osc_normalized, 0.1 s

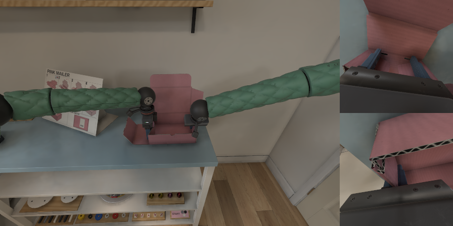R 764 -147 30, 50 0 -87, -1 100 -1, 8. L 745 85 21, -1 0 -100, 100 1 -1, 80. Base. Head -2 35. Camera 152 -3 562, 81 -3 -58, -3 -100 0

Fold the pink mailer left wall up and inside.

[0.000, 0.000, 0.000, 0.000, 0.000, 0.000, 0.92, 0.001, -0.078, -0.001, 0.002, -0.012, -0.001, -1.00, 0.000, 0.000, 0.000, 0.000, 0.000]
